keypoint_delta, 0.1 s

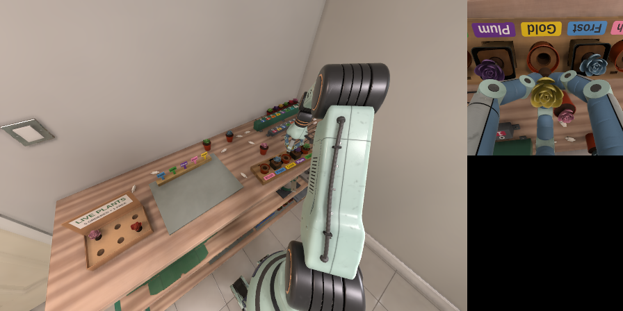R 291 555 584, -7 100 -1, -100 -7 1, 6, tips 0 -11 146, 10 6 145, -9 5 145. Base. Head -33 46. Camera 1535, 0 72 69, 100 0 0

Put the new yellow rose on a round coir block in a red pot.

R504509499490500502502500502t500503499i497499499m504498498 B500500500
